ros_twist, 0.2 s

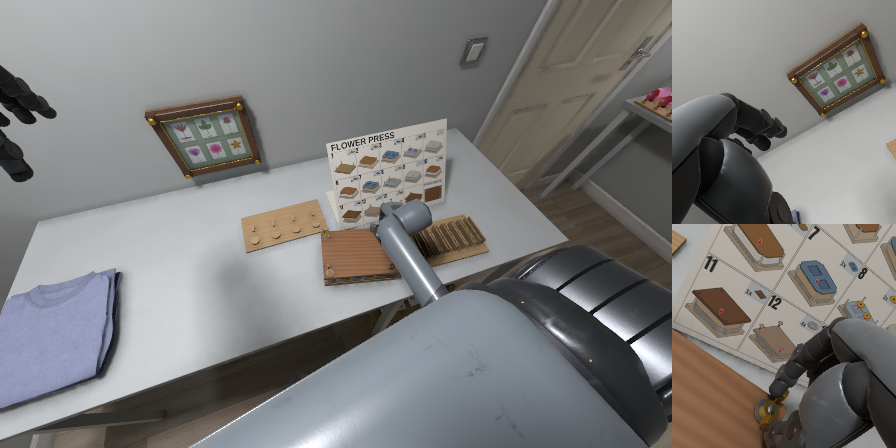R 441 -389 83, -1 -1 -100, 91 -41 0, 9, tips 15 28 124, 25 64 125, 6 44 75, -13 40 67. L 497 161 578, 0 0 -100, -100 0 0, 96, tips 17 13 122, 29 -106 123, 6 -107 125, -18 -107 121. Base. Head -28 55. Camera 113 -34 757, 51 -27 -82, -47 -88 0

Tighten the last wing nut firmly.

right_twist: {linear: {x: -0.003, y: 0.000, z: 0.000}, angular: {x: 0.11, y: -0.06, z: -0.66}}
right_gripper: {position: 0.008}
right_thumb: {thumb_x: 0.000, thumb_y: 0.000, thumb_z: 0.000}
right_index: {index_x: 0.000, index_y: 0.000, index_z: 0.000}
right_middle: {middle_x: 0.000, middle_y: 0.000, middle_z: 0.000}
right_ring: {ring_x: 0.000, ring_y: 0.000, ring_z: 0.000}
left_twist: {linear: {x: 0.000, y: 0.000, z: 0.000}, angular: {x: 0.00, y: 0.00, z: 0.00}}
left_gripper: {position: 0.096}
left_thumb: {thumb_x: 0.000, thumb_y: 0.000, thumb_z: 0.000}
left_index: {index_x: 0.000, index_y: 0.000, index_z: 0.000}
left_middle: {middle_x: 0.000, middle_y: 0.000, middle_z: 0.000}
left_ring: {ring_x: 0.000, ring_y: 0.000, ring_z: 0.000}
cmd_vel: {linear: {x: 0.000, y: 0.000}, angular: {z: 0.00}}
head: {pan: 0.00, tilt: 0.00}
